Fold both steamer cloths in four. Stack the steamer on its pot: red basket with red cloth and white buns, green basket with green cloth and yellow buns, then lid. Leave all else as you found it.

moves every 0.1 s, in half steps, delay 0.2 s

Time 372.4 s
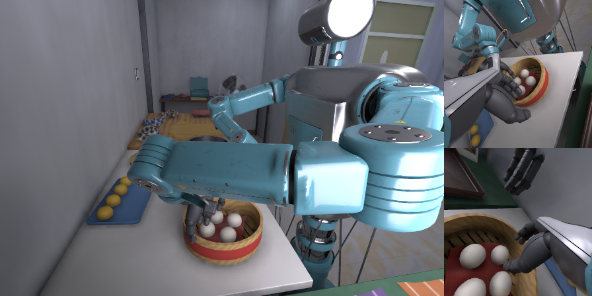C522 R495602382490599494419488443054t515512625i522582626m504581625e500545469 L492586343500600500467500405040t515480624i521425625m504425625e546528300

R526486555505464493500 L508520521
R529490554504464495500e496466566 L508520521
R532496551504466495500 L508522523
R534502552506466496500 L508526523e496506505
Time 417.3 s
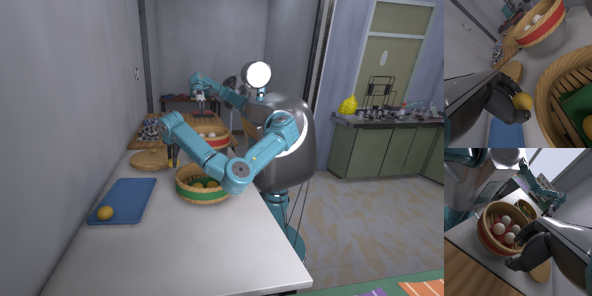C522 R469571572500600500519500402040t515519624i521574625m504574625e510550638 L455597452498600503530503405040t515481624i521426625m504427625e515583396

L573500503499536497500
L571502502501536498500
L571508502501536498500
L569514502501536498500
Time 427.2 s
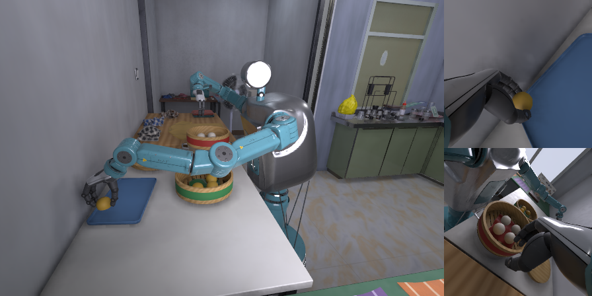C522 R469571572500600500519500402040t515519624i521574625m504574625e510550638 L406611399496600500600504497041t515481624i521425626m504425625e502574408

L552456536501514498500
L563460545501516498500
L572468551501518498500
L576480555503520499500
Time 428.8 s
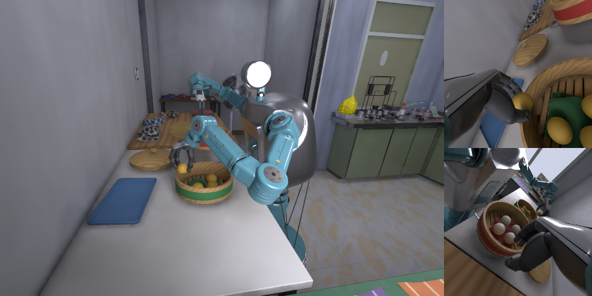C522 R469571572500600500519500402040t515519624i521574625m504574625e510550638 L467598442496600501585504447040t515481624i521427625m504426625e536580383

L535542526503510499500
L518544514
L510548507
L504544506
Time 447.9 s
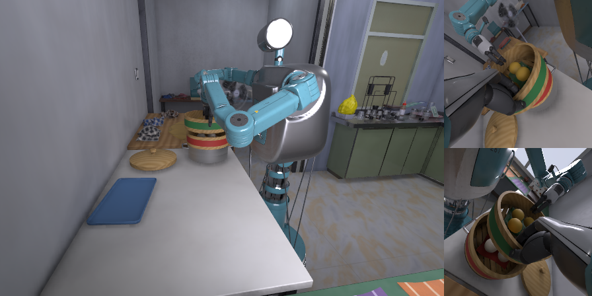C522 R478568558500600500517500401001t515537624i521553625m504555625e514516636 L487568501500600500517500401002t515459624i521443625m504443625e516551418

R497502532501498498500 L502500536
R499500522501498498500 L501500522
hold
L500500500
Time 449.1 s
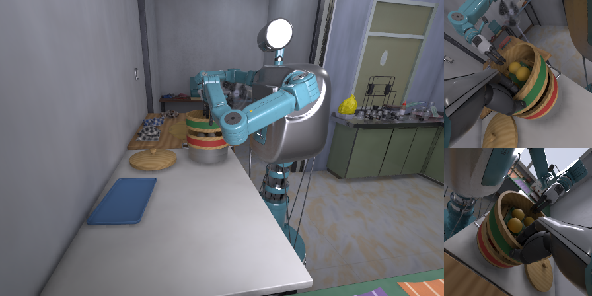C522 R477570566500600500519500402001t515537624i521553625m504555625e519518639 L488570510500600500519500402002t515459624i521443625m504443625e513552425

R500520500 L499520502
R500518500 L500518500
R501516498 L500516500
R501512498 L500512500
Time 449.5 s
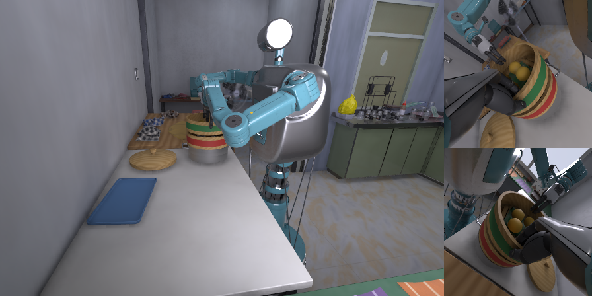C522 R477574567500600500519500402001t515537624i521553625m504555625e519519639 L488574510500600500518500402002t515459624i521443625m504443625e514554425

R500506500 L500508500
R500502500
hold
hold
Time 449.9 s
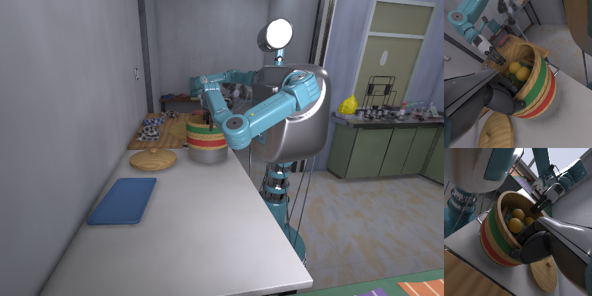C522 R477577567500600500519500402001t515537624i521553625m504555625e519519639 L488577510500600500519500402002t515459624i521443625m504443625e515555425

Rt502517494i499492497m500494497 Lt501486494i500508497m500503498
Rt501506498i500497499m500498499 Lt500495498i500503499m500501499
Rt500499500i500501500m500501500 Lt500501500i500499500m500499500
Rt500499500i500501500m500501500 Lt500501500i500499500m500499500
Rt500498500i500502500m500502500 Lt500501500i500498500m500498500
Rt500498500i500502500m500502500 Lt500502500i500498500m500497500
Rt500495500i500506500m500506500 Lt500507500i500494500m500494500
Rt500490500i500512500m500511500 Lt500514500i500488500m500489500
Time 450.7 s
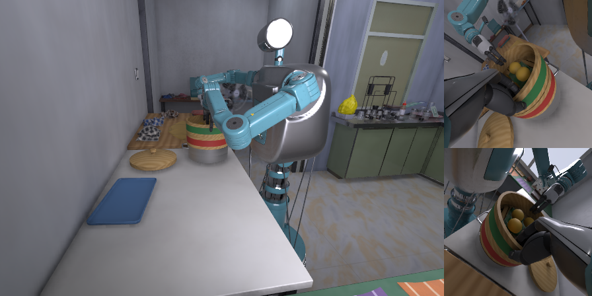C522 R477577567500600500519500402006t515535625i521555625m504557625e519519639 L488577510500600500519500402006t515462624i521441625m504441624e515555425

Rt500486500i500517501m500513500 Lt500518500i500483500m500486500
Rt500483500i500519501m500513500 Lt500515501m500488501
Ri500514500m500514500 Li500494501
Lt500504500
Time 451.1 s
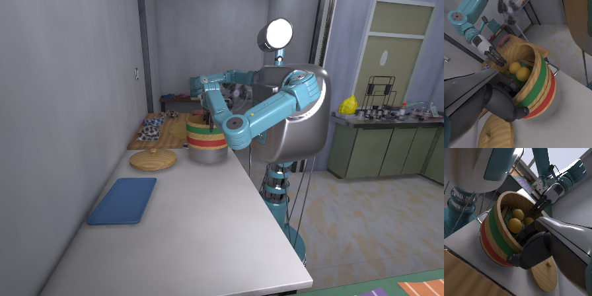C522 R477577567500600500519500402030t515523625i521570626m504569625e519519639 L488577510500600500518500402035t515477624i521426625m504428625e515555425

hold
hold
hold
hold
R500496500 L500496500
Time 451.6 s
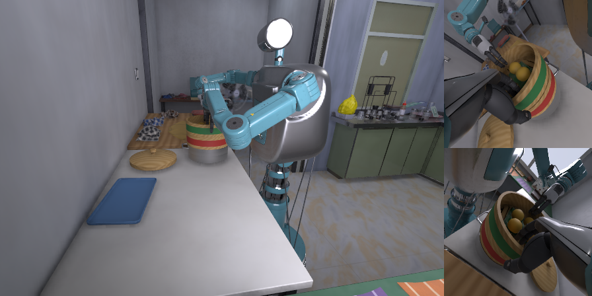C522 R477577567500600500519500402052t515514625i521580625m504581625e519519639 L488577510500600500518500402045t515483624i521423626m504423625e515555425

R500478500 L500478500
R499456502 L500456500
R497446501 L500446500
R499448502 L498448499
R498460499 L498460499
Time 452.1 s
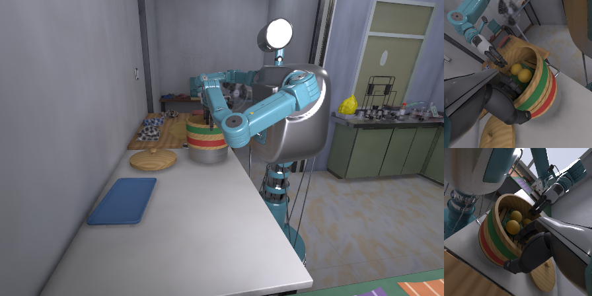C522 R477572567500600500519500402052t515513625i521580625m504581625e520519639 L488573510500600500518500402045t515483624i521423626m504423625e514553425

R496474498 L499472497
R489486495500504500500 L499482493
R481492489500508500500e485488494 L497488486500498500500
R465496480500512500500e475486487 L498492475
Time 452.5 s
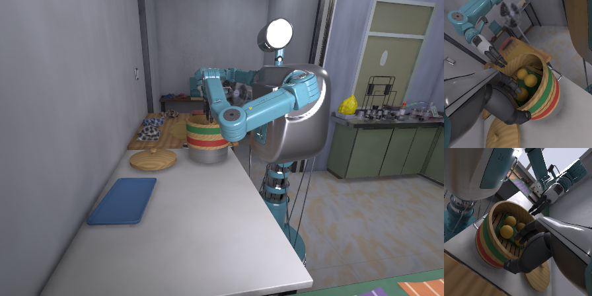C522 R477564567500600500519500402052t515513625i521580625m504581625e519517639 L488564510500600500518500402045t515483624i521423626m504423625e511548426

R451496472500516500500e463484480 L497494466
R437496464500524500500e457484473 L498496455
R425496457499528502500e452482466 L498494449500498500500
R415496450499532502500e445482456 L498494440
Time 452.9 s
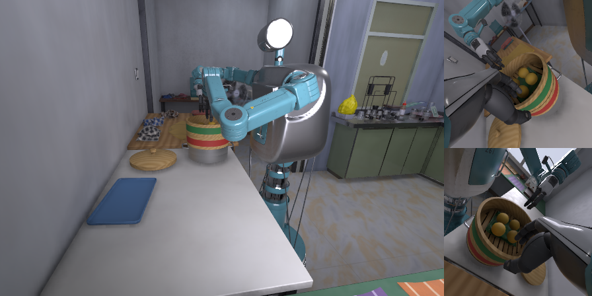C522 R470563563500600500511500401052t515513625i521580625m504581625e514515636 L487562505500600500519500402045t515483624i521423626m504423625e512548422

R409498448500534500500e443480451 L497496437500498500500
R406498446500536500500 L497498436500498500500
R410500446499534502500 L497498437500496500500
R421504446499530502500 L499498443
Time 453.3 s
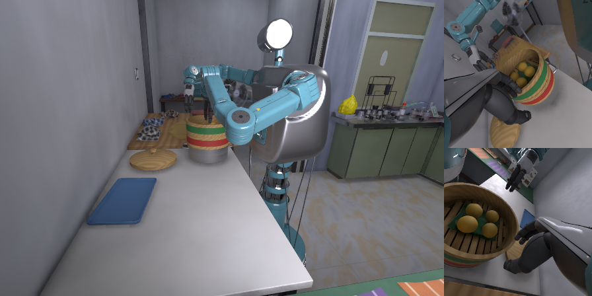C522 R453562554501600500489500401052t515513625i521580625m504581625e503511628 L487561493500600500521500402045t515483624i521423626m504423625e517547414

R429508447501528503500 L498500449498498499500
R436518446501526503500 L497504451498498499500
R440530441499524502500e462494438 L497504453500496500500
R446540439499524502500e463498434 L496506455500496500500
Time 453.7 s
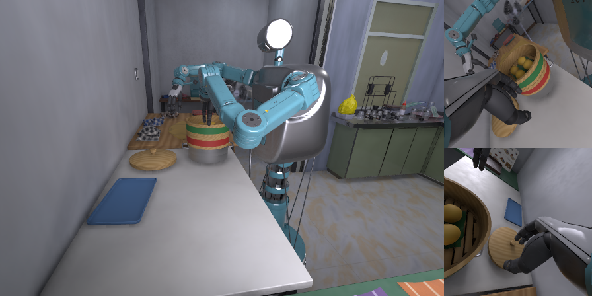C522 R436562543501600500467500406052t515513625i521580625m504581625e492509616 L486561481500600500522500403045t515483624i521423626m504423625e523547406

R448544438499522502500 L495508456500496500500
R456552440499520502500 L496508459500496500500
R461556444501518503500 L498508464500496500500
R468556449501516503500 L497508466500496500500
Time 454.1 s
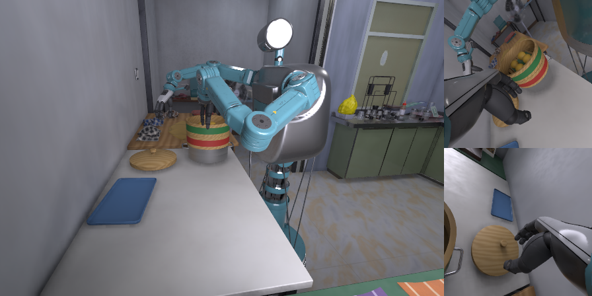C522 R425569530501600500452500412052t515513625i521580625m504581625e484509602 L485562472500600500525500403045t515483624i521423626m504423625e529547400

R472554455499514502500 L499508467498496499500
R477550464500510500500 L499508471498496499500
R480546470500508500500 L500508474500496500500
R484546476 L500508476
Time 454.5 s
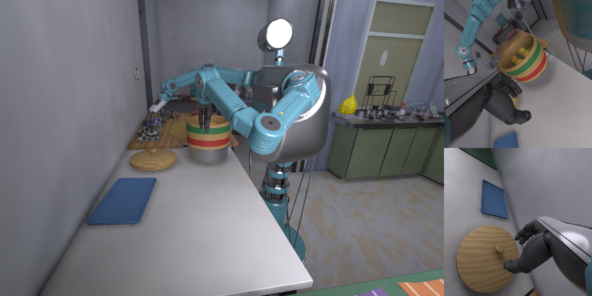C522 R417580520500600500442500418052t515513625i521580625m504581625e479514589 L485563464500600500528500404045t515483624i521423626m504423625e534547396

R487546479499504502500 L501506477500498500500
R490546483499504502500e496524470 L502506481500498500500
R491544485 L502508481500496500500
R493544486500502500500 L501508483
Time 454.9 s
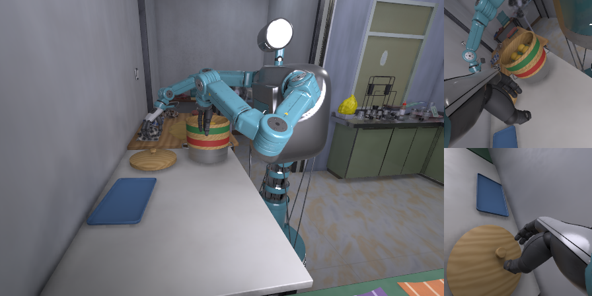C522 R414590514500600500439500421052t515513625i521580625m504581625e478521581 L485565459500600500530500405045t515483624i521423626m504423625e538547393

R494542489500502500500 L502506486500496500500
R496528494 L501504492
hold
hold
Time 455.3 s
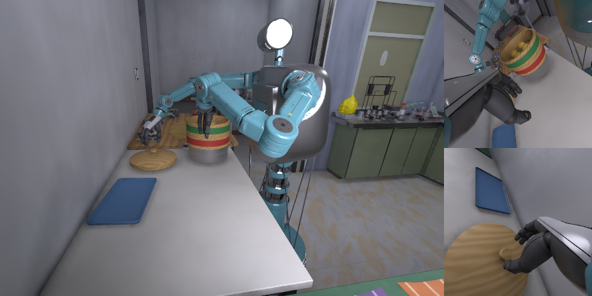C522 R412599511501600500437500422052t515513625i521580625m504581625e477527575 L485566456500600500532500405045t515483624i521423626m504423625e541547392

hold
R500500500
hold
L500502500
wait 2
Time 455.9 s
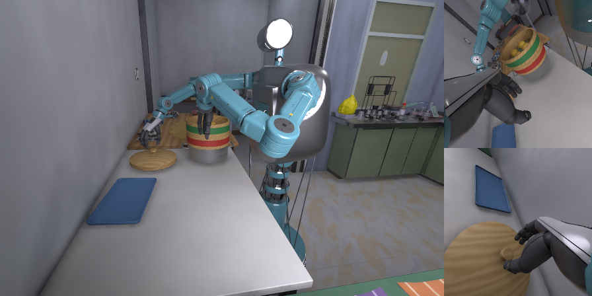C522 R412600511500600500437500422052t515513625i521580625m504581625e477528574 L485567455500600500533500405045t515483624i521423626m504423625e541547391

hold
R499516502
R499532502
R499542502
R497538501
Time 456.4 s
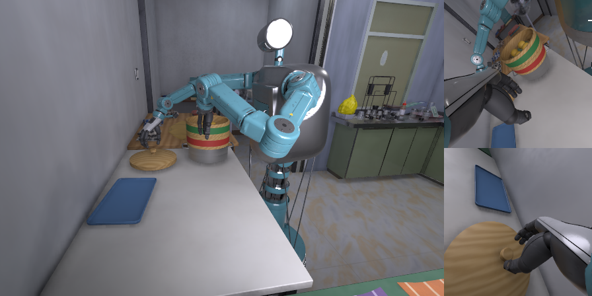C522 R412601511500600500437500422052t515513625i521580625m504581625e477529574 L485567455500600500533500405045t515483624i521423626m504423625e541548391

R500526500
hold
hold
hold
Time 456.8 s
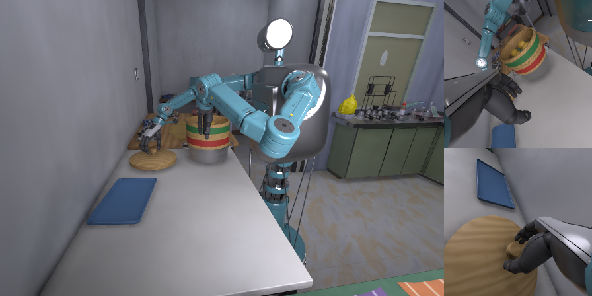C522 R412609511500600500437500422052t515513625i521580625m504581625e478534572 L485567455500600500533500405045t515483624i521423626m504423625e541548391

Rt500506500i500495500m500495500
hold
Rt500506500i500495500m500495500
Rt500505500i500495500m500495500
Rt500504500i500495500m500495500
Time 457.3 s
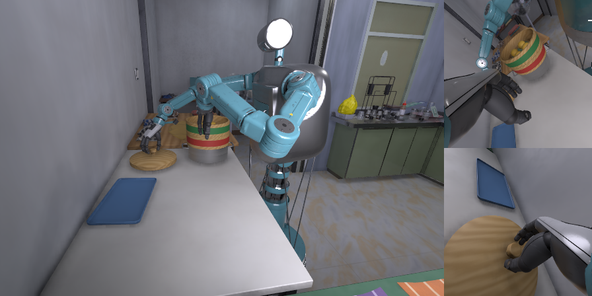C522 R412609511500600500437500422044t515517625i521577625m504577625e478534572 L485567455500600500533500405045t515483624i521423626m504423625e541548391

Rt500504500i500495500m500495500
Rt500505500i500495500m500495500
Rt500505500i500495500m500495500
Rt500505500i500495500m500495500
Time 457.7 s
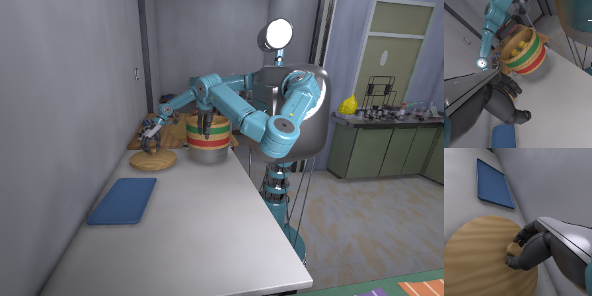C522 R412609511500600500437500422034t515522625i521571625m504571625e478534572 L485567455500600500533500405045t515483624i521423626m504423625e541548391

Rt500500499i500495500m500495500
Ri500500499m500495500
Rt500503500i500498500m500499500
Rt501512498i500495499m500499499
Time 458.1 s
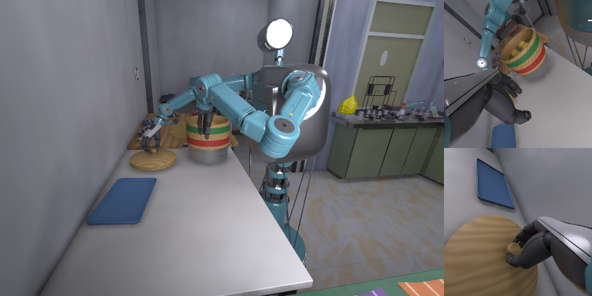C522 R412609511500600500437500422026t515524625i521567626m504565626e478534572 L485567455500600500533500405045t515483624i521423626m504423625e541548391

Rt502520495i499489497m500497498
Rt501518495i499490497
Ri499489497m500495498
hold
Rt502517496i500488497
hold
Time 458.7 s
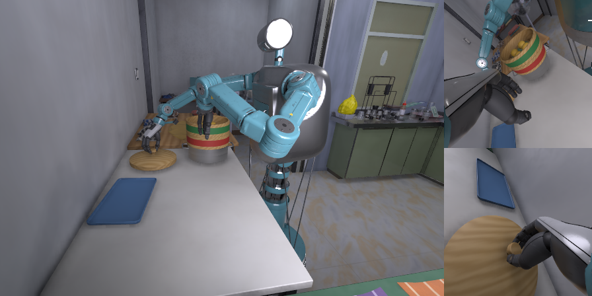C522 R412609511500600500437500422023t515527624i522566626m504565625e478534572 L485567455500600500533500405045t515483624i521423626m504423625e541548391

Rt502518495m500494498
Ri499487496
R500498500t502519495
R500482500
R500464500t502520494
R500450500t502521494i499486496m501494498e494460513
R500450500t502522493i499485495
R500448500
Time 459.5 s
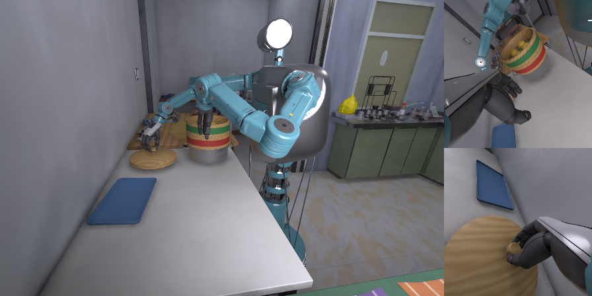C522 R412605511500600500437500422023t515527625i522566626m503564625e478532573 L485567455500600500533500405045t515483624i521423626m504423625e541548391

R500446500
R500440500
R500436500500498500500
R502432501
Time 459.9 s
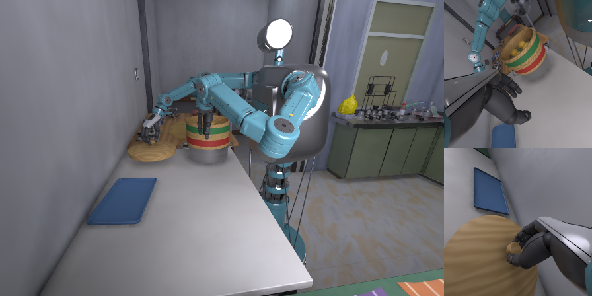C522 R412595512500600500437500422023t515527625i522566626m504565625e477524576 L485567455500600500533500405045t515483624i521423626m504423625e541548391

R502428501500496500500e502458510
R504424502500494500500e503456508
R504422500500494500500e505460509
R506420501500494500500e505462509
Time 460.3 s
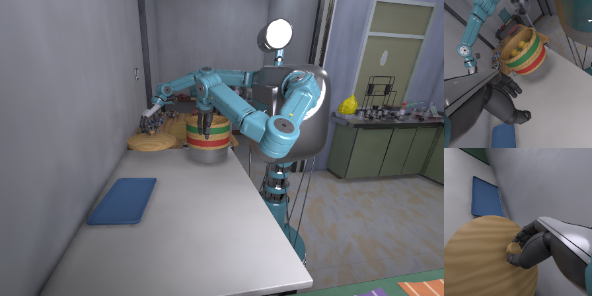C522 R412581512500600500438500421023t515527625i522566626m504565625e477517579 L485567455500600500533500405045t515483624i521423626m504423625e541548391

R507420503500492500500e505466509
R513418506500488500500e506466511
R523418508500486500500e509466519
R544422515501482498500e515460537
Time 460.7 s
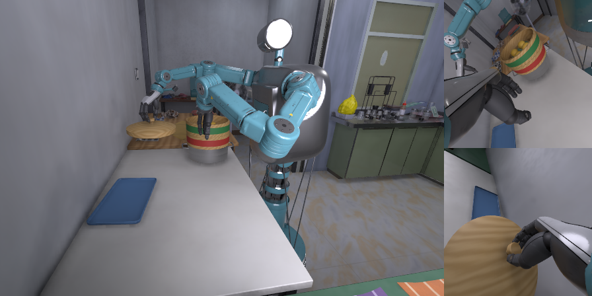C522 R413565512500600500442500418023t515527625i522566626m504565625e479509581 L485567455500600500533500405045t515483624i521423626m504423625e541548391

R560428524501476498500e522460551
R571450528500474500500 L500500500
R574472530498474499500
R578492532501474498500
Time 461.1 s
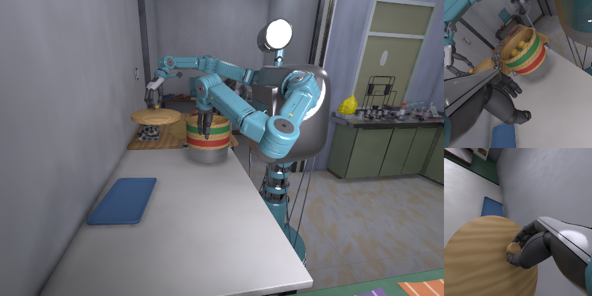C522 R421549515500600500453500412023t515527625i522566626m504565625e481501587 L485567455500600500533500405045t515483624i521423626m504423625e541548391

R580498532501474498500
R582498531501476498500e527502559
R582498531499476497500e530498557
R580500531501476498500
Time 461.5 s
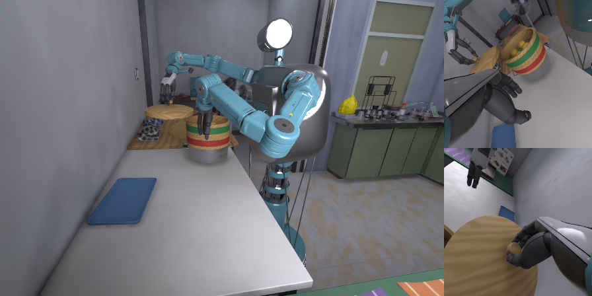C522 R437546521499600500470500404023t515527624i522566626m504565625e486500601 L485567455500600500533500405045t515483624i521423626m504423625e541548391

R576502531501478498500
R572502529501480498500
R567500527499482497500
R561500524501482498500
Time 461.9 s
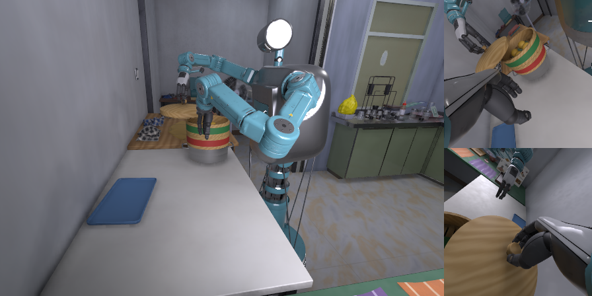C522 R454545527499600500486500401023t515527624i522566626m504565625e492500612 L485567455500600500533500405045t515483624i521423626m504423625e541548391

R558504523501484498500e524502530
R554506521500486500500
R550506520500488500500t503521493m500493497
R549508519501488498500
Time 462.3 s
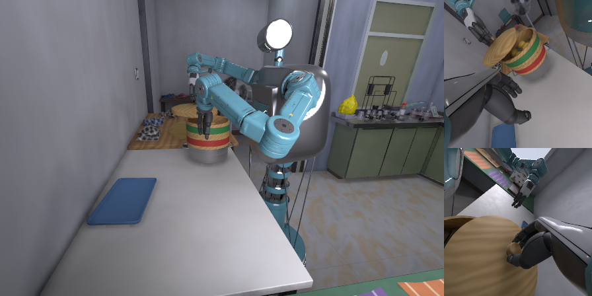C522 R467546533500600500499500400023t515527624i522566626m504565625e498502620 L485567455500600500533500405045t515483624i521423626m504423625e541548391

R545508517501488498500
R543508516499488497500
R539508515499490497500
R524504510
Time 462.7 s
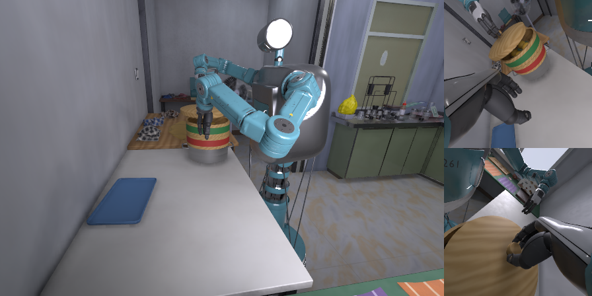C522 R477547537499600500508500400023t515527624i522566626m504564625e502504625 L485567455500600500533500405045t515483624i521423626m504423625e541548391

R509500504
hold
hold
hold
